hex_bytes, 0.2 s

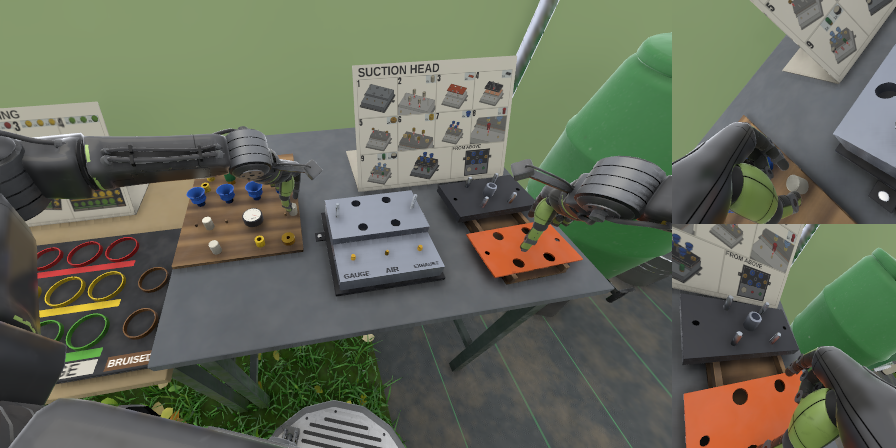R 392 425 359, -1 100 2, 53 -1 85, 59, tips 15 -4 124, 15 98 125, 6 44 74, -10 40 66, -21 39 60. L -104 455 468, -1 100 -1, -23 -1 -97, 15, tips 15 -26 125, 15 -68 125, 6 -43 74, -10 -40 67, -22 -39 60. Base. Head 10 49. Camera 509, 0 75 66, 100 0 0

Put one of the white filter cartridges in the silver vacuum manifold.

80080080080080080061F8008008008008008008008008008008008008008008007FF8078908067FA80FD69800800800800800800800800800800800800800800800800800800800800
